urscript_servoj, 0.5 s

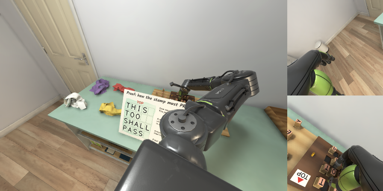R joints 77 119 -115 83 57 -35 76, 100 -784 58, 0 0 -100, 11 -99 0, 10, tips 15 29 124, 15 65 126, 7 44 65, -10 42 58, -22 41 53. L joints 90 52 -56 100 69 -97 40, 524 267 374, 0 0 -100, -100 0 0, 96, tips 15 12 123, 21 -106 124, 4 -106 125, -13 -107 122, -28 -104 102. Torso joints 457. Base. Head -60 40. Camera 63 -76 616, 38 -66 -65, -87 -50 0
servoj([1.3428, 2.0770, -2.0046, 1.4497, 0.9988, -0.6073, 1.3219]) # right
rq_move(228) # right
set_thumb([0.015, 0.029, 0.124]) # right
set_index([0.015, 0.065, 0.126]) # right
set_middle([0.007, 0.044, 0.065]) # right
set_ring([-0.010, 0.042, 0.058]) # right
set_little([-0.022, 0.041, 0.053]) # right
servoj([1.5716, 0.9057, -0.9783, 1.7475, 1.2063, -1.6890, 0.7041]) # left
rq_move(0) # left
set_thumb([0.015, 0.012, 0.123]) # left
set_index([0.021, -0.106, 0.124]) # left
set_middle([0.004, -0.106, 0.125]) # left
set_ring([-0.013, -0.107, 0.122]) # left
set_little([-0.028, -0.104, 0.102]) # left
set_torso([0.457])
set_base([0.000, 0.000, 0.0000])
set_head([-1.0521, 0.7014])

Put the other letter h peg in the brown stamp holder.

servoj([1.3089, 2.1023, -1.8988, 1.5262, 0.9898, -0.7251, 1.3587]) # right
set_index([0.015, 0.064, 0.126]) # right
set_middle([0.007, 0.044, 0.072]) # right
set_ring([-0.010, 0.040, 0.064]) # right
set_little([-0.022, 0.040, 0.057]) # right
servoj([1.5712, 0.9061, -0.9783, 1.7468, 1.2064, -1.6883, 0.7031]) # left
set_base([0.000, 0.000, 0.0001])
set_head([-1.0497, 0.7004])
